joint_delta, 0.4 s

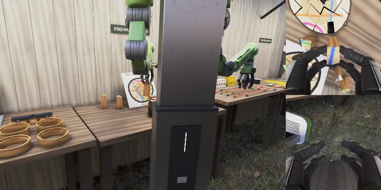R joints 62 -6 53 71 105 165 111, 275 -567 249, 0 0 -100, 36 -93 0, 33, tips 19 -25 147, 18 25 146, -18 25 147, -18 -25 146. L joints -15 -18 62 75 104 165 82, 445 103 250, 1 1 -100, -80 61 0, 20, tips 19 18 146, 18 -19 146, -18 -20 146, -18 20 146. Torso joints 817. Base. Camera -880 268 484, 96 -10 -25, -10 -100 2

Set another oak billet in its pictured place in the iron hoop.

R499499501500500501500501t500501500i500500500m500500500r500500500 L431509458531509496621485t500486495i500521492m500522492r500480492 B500500500
